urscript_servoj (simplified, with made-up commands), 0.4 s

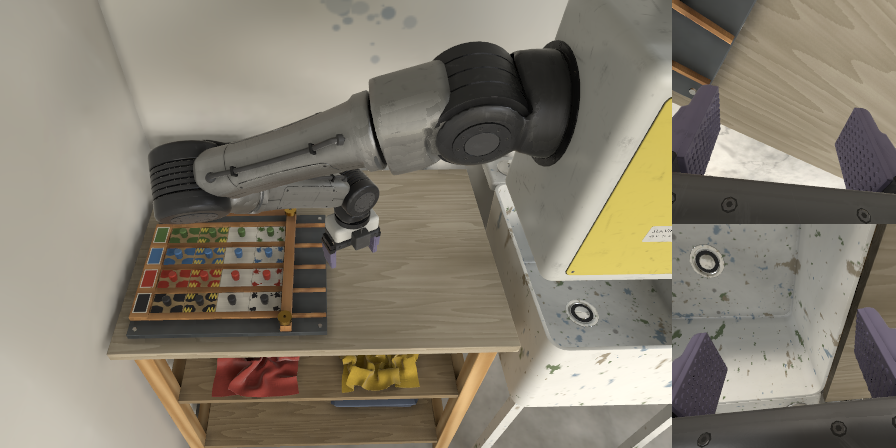R joints -18 23 -20 140 23 -110 22, 222 -185 1028, -2 13 -99, -24 96 13, 94. L joints 10 71 -64 124 39 -64 -95, 237 345 953, 0 0 -100, 42 -91 0, 85. Torso joints 581. Base. Camera -408 394 1743, 67 -2 -74, -2 -100 0
right: servoj([-0.3142, 0.4080, -0.3526, 2.4388, 0.4012, -1.9117, 0.3847])
right: rq_move(0)
left: servoj([0.1741, 1.2307, -1.1138, 2.1640, 0.6846, -1.1134, -1.6630])
left: rq_move(25)
set_torso([0.581])
set_base([0.000, 0.000, 0.0000])

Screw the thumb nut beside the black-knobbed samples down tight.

left: servoj([0.1764, 1.2273, -1.1129, 2.1648, 0.6852, -1.1174, -1.6624])
set_base([0.000, 0.000, 0.0002])
